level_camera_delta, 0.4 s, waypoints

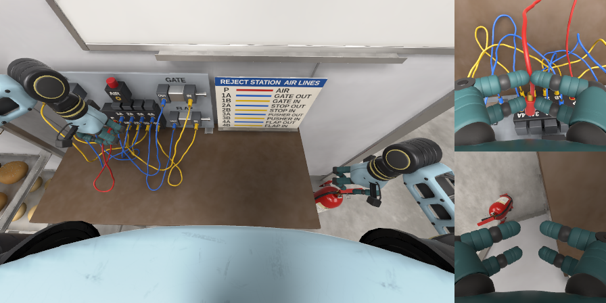R 391 544 164, 0 100 0, -95 0 31, 20, tips 19 -18 109, 19 18 109, -19 18 109, -19 -18 109. L -362 448 280, 1 100 1, -98 1 17, 0, tips 19 7 107, 19 -8 107, -19 -11 107, -19 12 107. Base. Head 1 62. Camera 676, 0 88 47, 100 0 0

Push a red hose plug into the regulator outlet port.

R500500501500500500501t500499499i500500500m500500500r500500500 L471512599501482501500t500489491i500517485m500516486r500484486
